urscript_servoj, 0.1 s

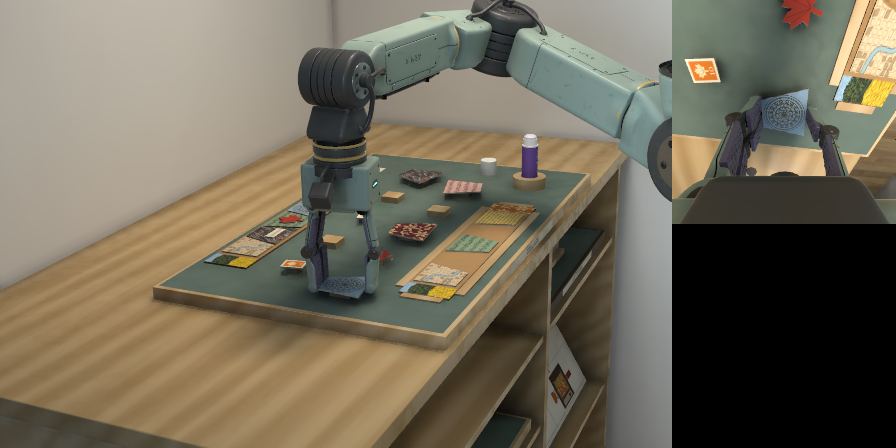R joints 39 107 -84 113 -72 89 -15, 643 147 42, 0 -1 -100, -100 0 0, 55. Torso joints 618. Camera 261 1292 527, 30 -89 -33, -95 -31 -4
servoj([0.6822, 1.8610, -1.4641, 1.9700, -1.2621, 1.5595, -0.2662])
rq_move(139)
set_torso([0.618])

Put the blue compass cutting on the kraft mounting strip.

servoj([0.6845, 1.8698, -1.4504, 1.9652, -1.2489, 1.5694, -0.2691])
rq_move(157)
